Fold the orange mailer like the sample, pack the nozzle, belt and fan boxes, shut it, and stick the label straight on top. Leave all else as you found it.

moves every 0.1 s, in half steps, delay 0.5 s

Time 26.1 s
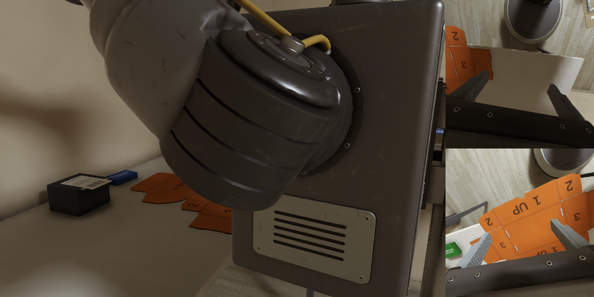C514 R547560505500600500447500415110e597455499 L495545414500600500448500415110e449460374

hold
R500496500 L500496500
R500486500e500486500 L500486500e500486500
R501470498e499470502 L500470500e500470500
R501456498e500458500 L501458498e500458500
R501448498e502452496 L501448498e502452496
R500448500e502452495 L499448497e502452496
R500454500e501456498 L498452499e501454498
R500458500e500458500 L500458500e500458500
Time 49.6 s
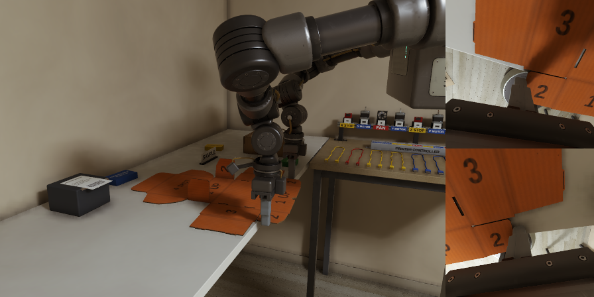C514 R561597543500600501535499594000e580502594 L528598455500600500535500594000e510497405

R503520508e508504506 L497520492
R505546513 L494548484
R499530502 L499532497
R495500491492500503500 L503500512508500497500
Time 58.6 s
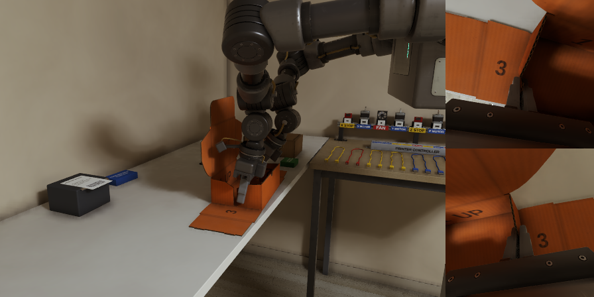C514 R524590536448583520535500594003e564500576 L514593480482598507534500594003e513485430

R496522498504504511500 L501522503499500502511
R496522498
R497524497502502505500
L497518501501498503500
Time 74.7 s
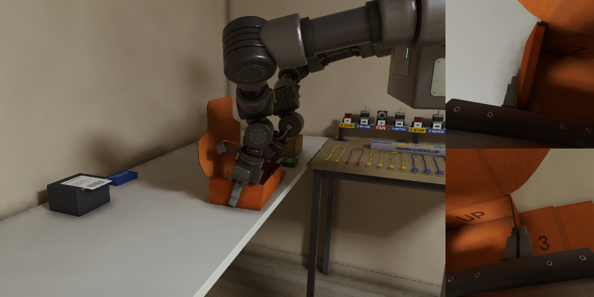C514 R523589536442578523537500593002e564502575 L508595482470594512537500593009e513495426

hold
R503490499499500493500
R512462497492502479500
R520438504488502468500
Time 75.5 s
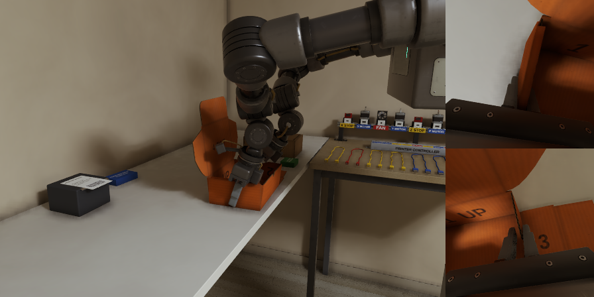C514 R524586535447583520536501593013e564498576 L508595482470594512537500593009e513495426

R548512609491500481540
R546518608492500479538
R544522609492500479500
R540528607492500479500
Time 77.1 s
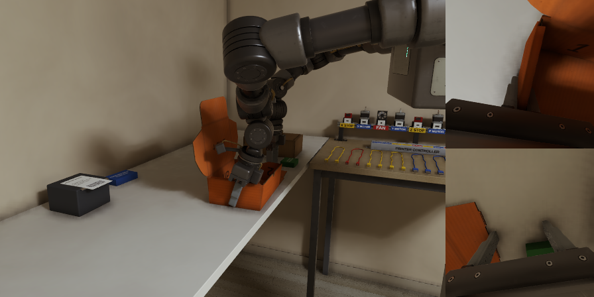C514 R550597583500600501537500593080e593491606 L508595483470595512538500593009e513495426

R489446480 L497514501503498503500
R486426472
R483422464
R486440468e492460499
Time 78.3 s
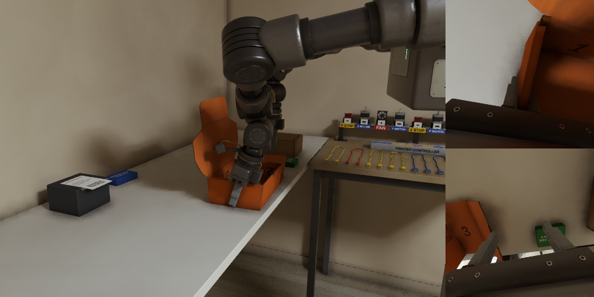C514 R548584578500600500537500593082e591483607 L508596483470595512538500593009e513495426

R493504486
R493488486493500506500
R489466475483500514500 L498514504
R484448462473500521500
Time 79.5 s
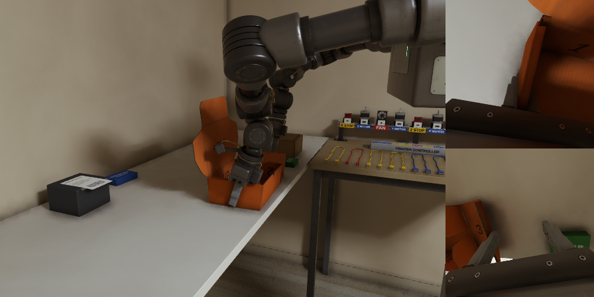C514 R544582569474593475535533587082e607488614 L508596483471595512538500592009e513494426

R460530402492500503500
R470536424
R485522460
R495508491
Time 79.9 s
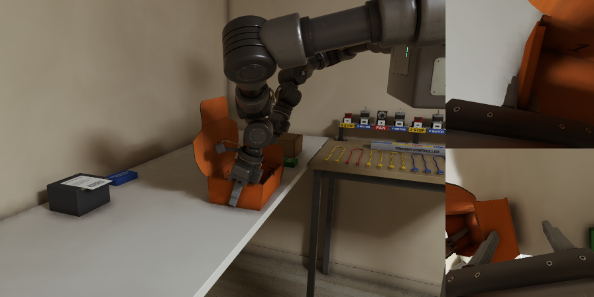C514 R537575551459585469533546582082e607490614 L508596483471595512538500592009e513495426

hold
hold
hold
R494498480503500497488
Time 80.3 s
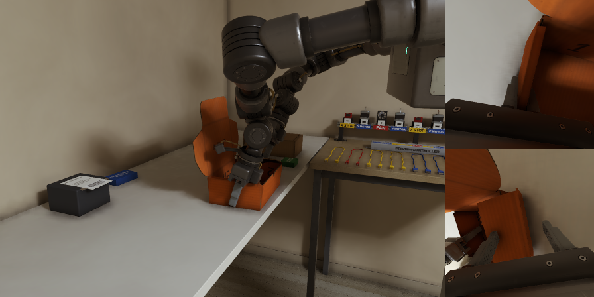C514 R532580538458584467533549581082e596496607 L508596483471595512538500592009e513494426

R487492459509502495500
R481492448511500494500
R481498450514500493500
R486510468522500490500
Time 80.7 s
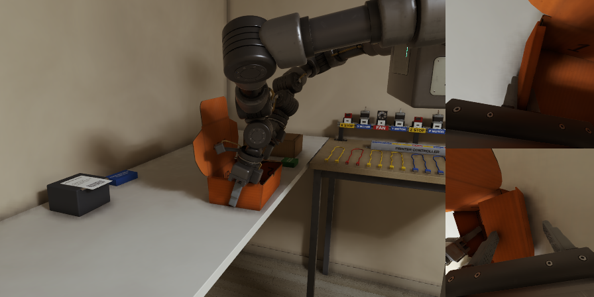C514 R532580538458584467533549581082e596496607 L508596483471595512538500592009e513494426

R494520489530500487500
R498526505535500485500e423474427
R501532512538500484478
R502536516539500487500
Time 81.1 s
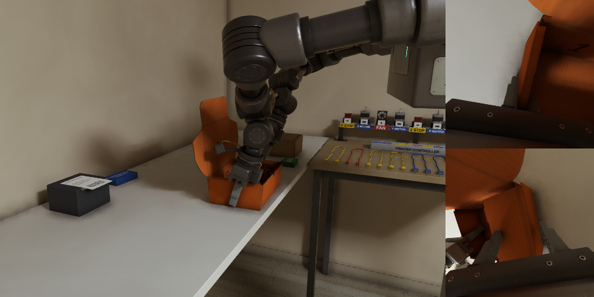C514 R529579529461588473535541584070e584495599 L508596483471595512538500593009e513494426

R501538518537502490500
R498538519527502499500
R497538516514500504500
R497538516506500507500
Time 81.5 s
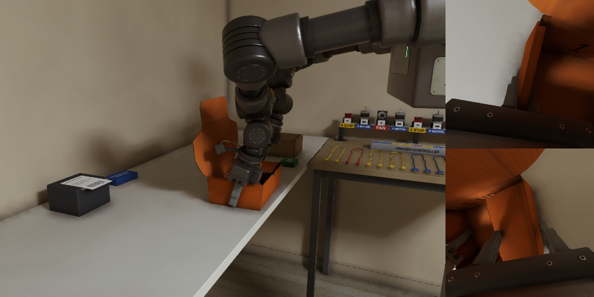C514 R529583528470595494538518591070e569491585 L508596483471595512538500593009e513494426

R498534514502500505500
R500522511
R501510507500500500460
R501502507500500500460
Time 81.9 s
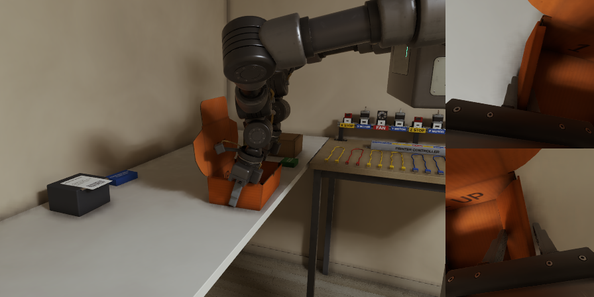C514 R529591531471595512538500592048e562494575 L508596483471595512538500593009e513494426

R500500509500500500460
R500500509500500500462
R500500509
hold
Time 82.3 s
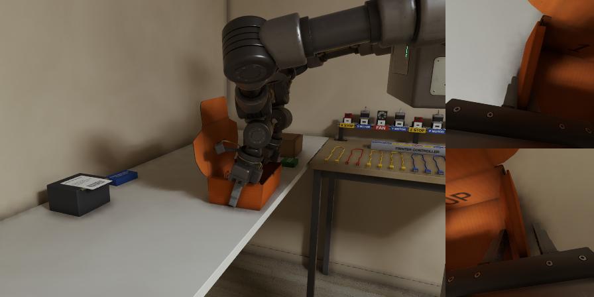C514 R529595533470594512538500592049e563497576 L508596483471595512538500593009e513494426

hold
hold
hold
hold
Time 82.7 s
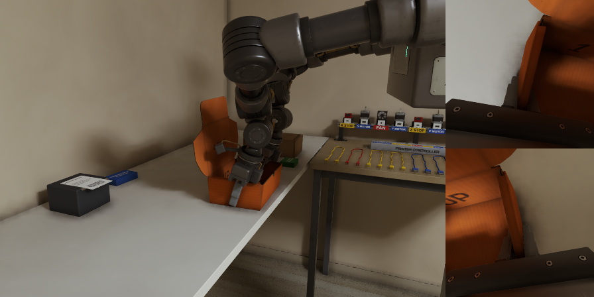C514 R529595534470595512538500592009e564497577 L509596483471595512538500593009e513495426

hold
hold
R495502498
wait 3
R497512497500502500504
R497520497
R496530498
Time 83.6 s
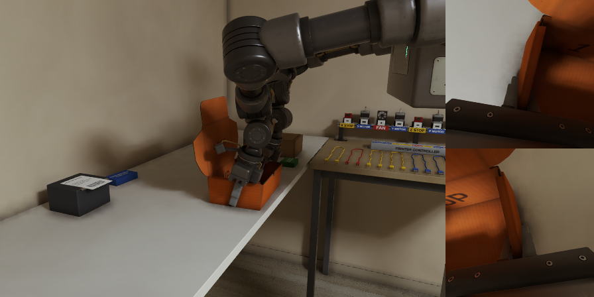C514 R529595534470595512538500592009e564497576 L509596483471595512537500593009e513495426

R496538498
R497538497499500502504
hold
R495522498
R495514498
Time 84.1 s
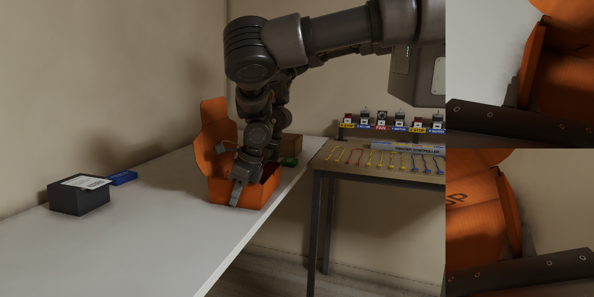C514 R529595534470595513538500592009e564497576 L509596483471595512537500593009e513495426

R495512498
hold
R495510498
hold
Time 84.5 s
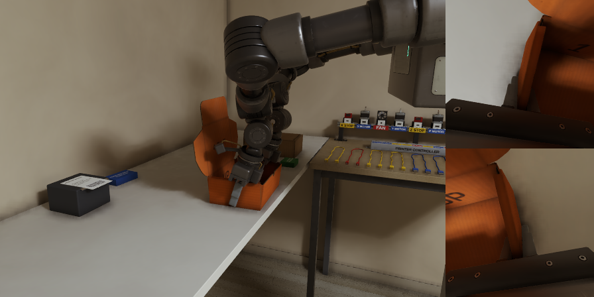C514 R529596534471595512538500592009e564498576 L509596483471595512537500593009e513495426

hold
R495510498500500504513 L496514500504500506513
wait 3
R500490500502500501500 L501492498501500503500
R504454500501500494500 L508454497498500495500
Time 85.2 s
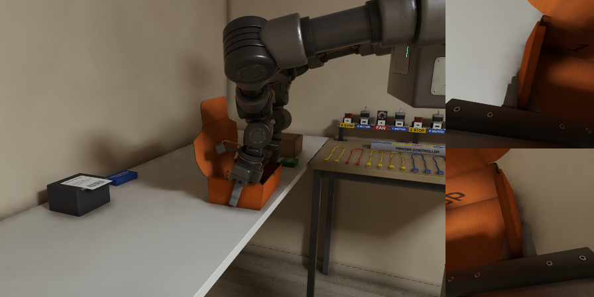C514 R529596534471595512538500592013e564498576 L509596483471595512537500593009e513495426

R513416495497500488500e491430509 L517414497496500489500e487430499
R526396490493500482500e494414515 L528392491493500482500
R531416499498500479500e492424503 L527414483488500484500
R524460515510500483500e484446482 L509458475483500495500
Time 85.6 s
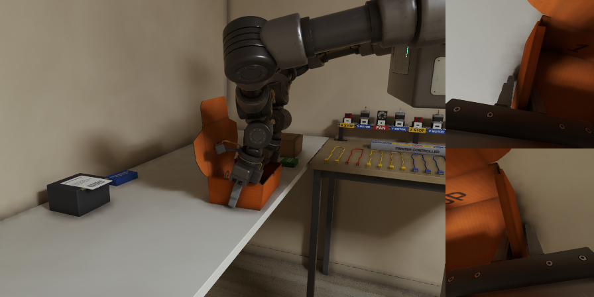C514 R529595534472595511538500593022e564497577 L509595483471595512537499593022e513494426

R513504521514500489500e482474472 L494502478484500502500
R503532517510500493500e488504482 L489532484488500501500
R504538515 L492534488
R507524514 L496518489
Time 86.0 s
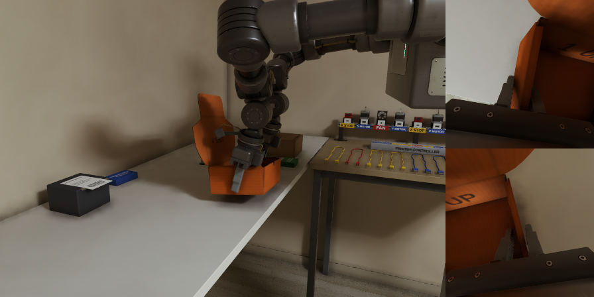C514 R533579533481598508537500593022e563482579 L512579481480598508537500593023e511480425

R507498514 L495488491
R508470512 L496462489
R506464511 L496456489
R506482511 L496472489
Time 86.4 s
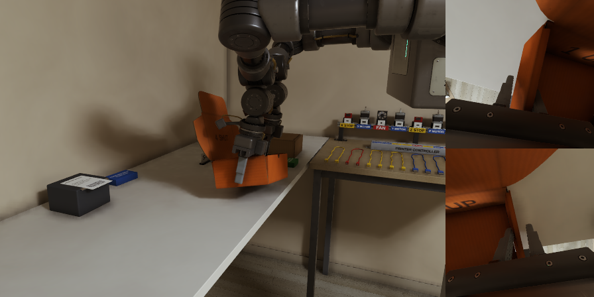C514 R534579534487598512537494593025e560481575 L513580479481598499538508592025e513482430

hold
hold
R505506513
L493498490
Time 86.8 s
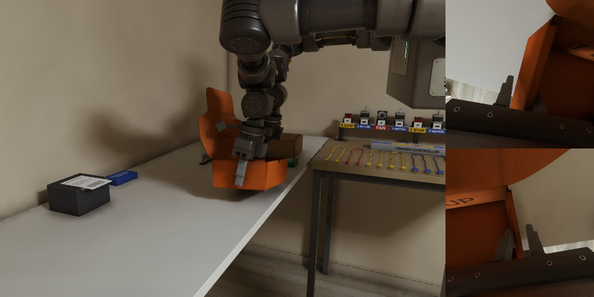C514 R534576534486598512537494593025e561478576 L513577479481598499538509592025e512478430

hold
L493500490
R505516513 L493510490
R503528512 L492520492
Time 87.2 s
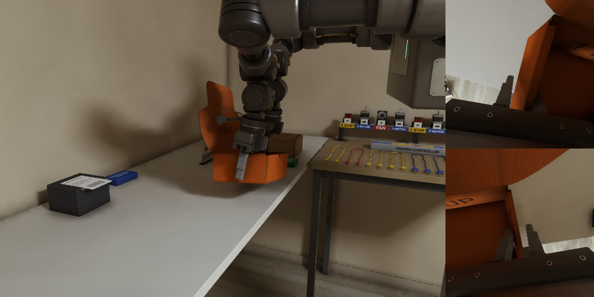C514 R534575534487598512537494593025e561477576 L513575479481598498538509592025e512477430

R504534511 L494526493
R504534511 L493526495
R505532509 L496526494
R503530508 L496522494
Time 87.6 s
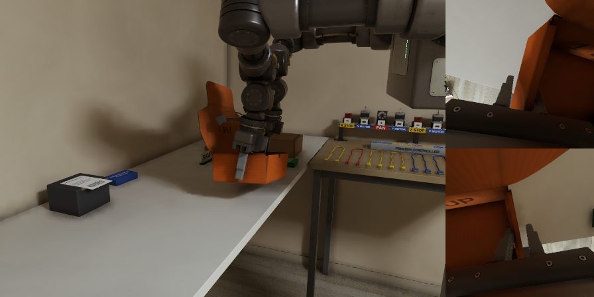C514 R534575534486598512537494593025e561478576 L513576479481598498538509592025e512478430

L496514494
R504512506 L497504497
R500508500501500498500 L499498506505500498500
R497504492497500501500 L504494515508500497500
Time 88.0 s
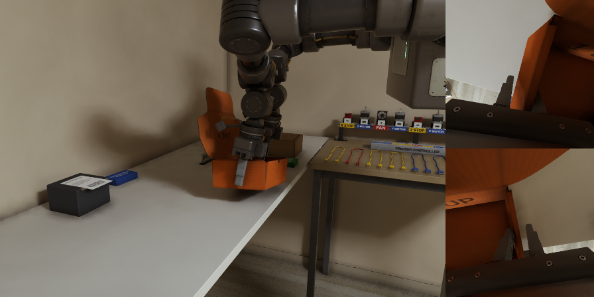C514 R534581534487598512537494593024e560482575 L513582479481598498538509592024e513482430

R497502492 L503494512507500499500
R498494495 L502492505
R501464498500500500500 L500464500
R501438498 L500438500
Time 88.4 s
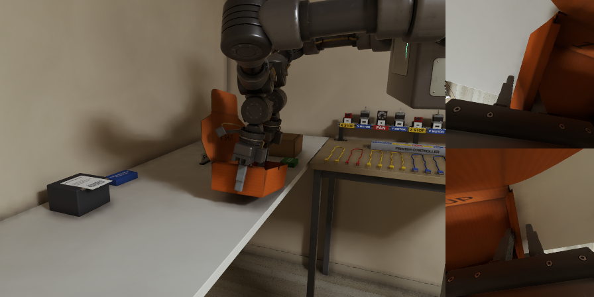C514 R534583534487598512537493593023e560483574 L513583480481598499538508592022e513484430

R503450499 L503448499
R503480499
R500498500 L500498500
hold
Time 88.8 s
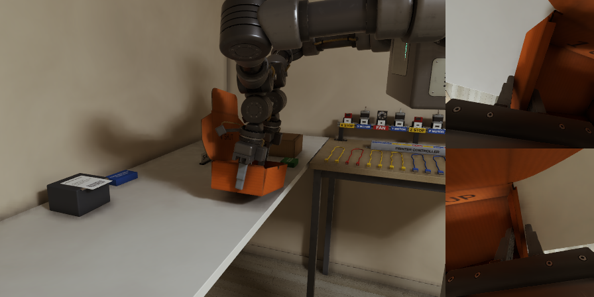C514 R534582533486598511537495593022e560482574 L514582481482598502538505592022e512482429

hold
hold
hold
R504498500 L502498501
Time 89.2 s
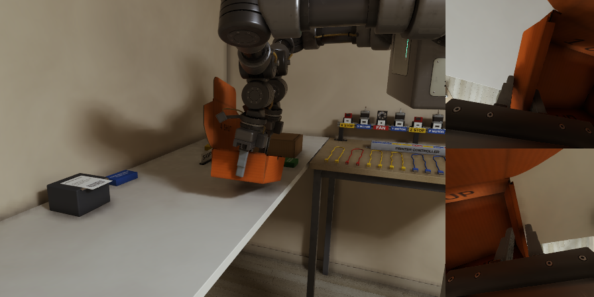C514 R534574532486598511537495593022e560477575 L514574481481598502538505592023e512478428

L502498501
hold
hold
R500500500500500500522 L500500500503500499495
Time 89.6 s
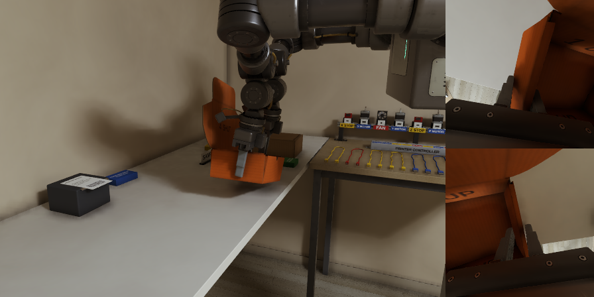C514 R534574532486598511537495593022e560477575 L514574481482598502538505593023e512478428

Re496492498
hold
L501498498500500500495
hold
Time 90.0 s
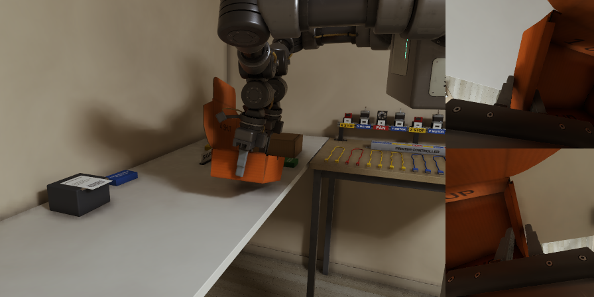C514 R534574532486598511537495593022e560477575 L514574481482598502538505593023e512477428

L502498501500500500496
hold
L500500500502500501497
hold
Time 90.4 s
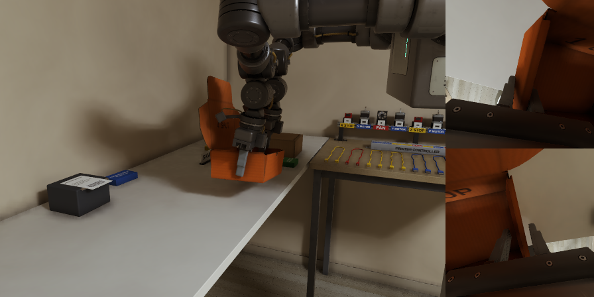C514 R534574532486598511537495593044e560476575 L514574481482598503538504593015e512477428

hold
hold
hold
B503500504
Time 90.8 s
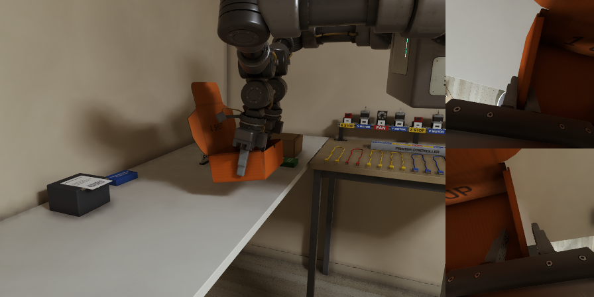C514 R534574532486598511537495593044e560476575 L514573481482598503538504593009e512477428

B511500515
L498500499500500500500 B521501531
R493502497 B532501545
L491504496 B541502556
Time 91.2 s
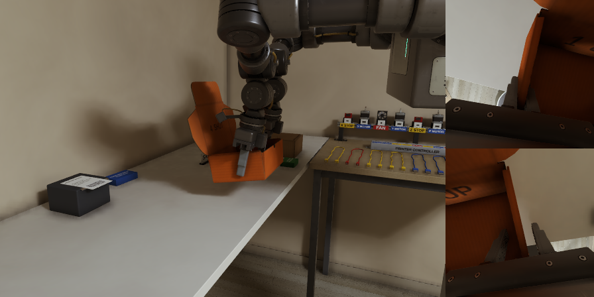C514 R534574532486598511537495593044e560476575 L514574481482598503538504593009e512477428

B547503565
L497502497 B550503570
B549503567
B546503564
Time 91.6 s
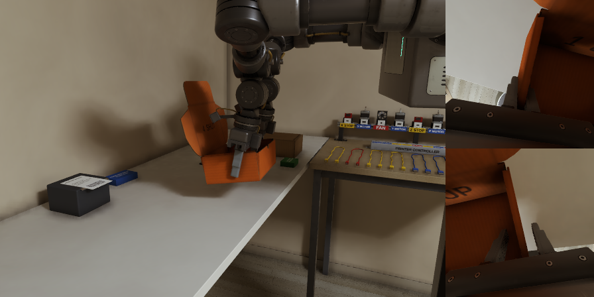C514 R521573526485598510530495595044e543476570 L505573473481598501530505595009e507477420

L504496500500498500500 B541502558
B534502546
L503496503 B524501534
B513501518
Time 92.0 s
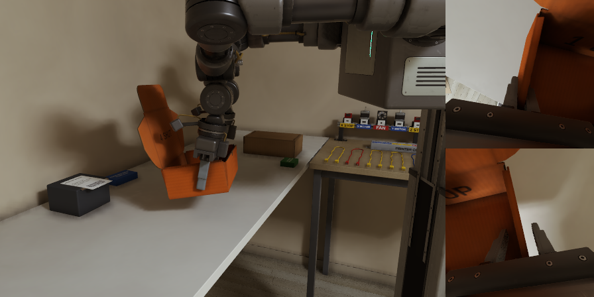C514 R488574504484598507509495599044e501476552 L483574449482598497510504599009e497477397

hold
R508496506 L506496507
L504496506
hold
